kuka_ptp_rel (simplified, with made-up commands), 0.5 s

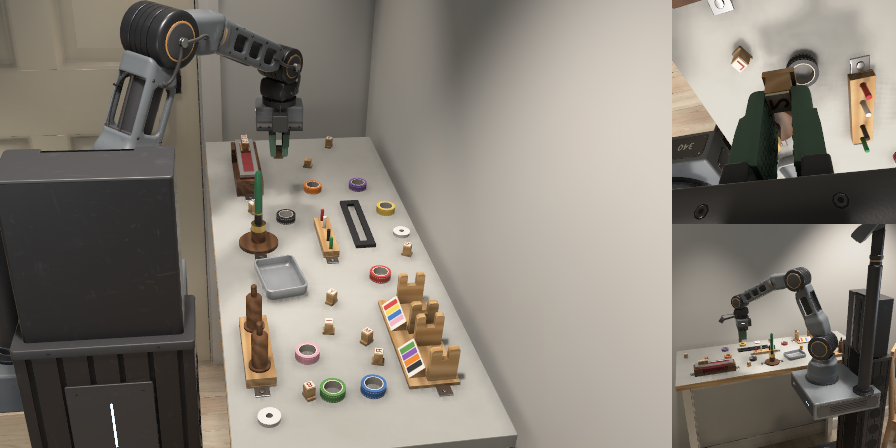R joints 44 17 101 0 61 -41, 378 -303 997, 0 0 -100, -4 -100 0, 14. Torso joints 462. Base. Camera -1121 -161 1729, 84 -15 -52, -15 -99 5

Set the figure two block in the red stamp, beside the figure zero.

PTP_REL {A1 -13.47, A2 14.29, A3 -18.26, A4 -0.07, A5 3.69, A6 10.52}
GRIP(0.0)
